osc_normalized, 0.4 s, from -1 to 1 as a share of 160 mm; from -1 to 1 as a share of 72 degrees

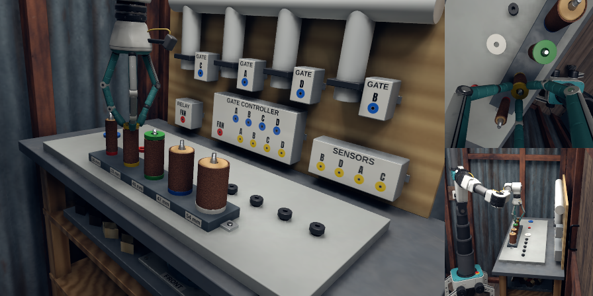R 428 -267 990, 0 0 -100, -89 46 0, 28, tips 0 -19 199, 19 11 199, -18 11 199. Base. Camera -221 -640 1196, 91 24 -32, 28 -96 7

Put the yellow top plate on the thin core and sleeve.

[0.006, 0.002, 0.062, 0.000, 0.000, 0.000, 0.65, 0.000, -0.043, 0.014, 0.062, 0.029, 0.016, -0.053, 0.036, 0.020, 0.000, 0.000, 0.000]
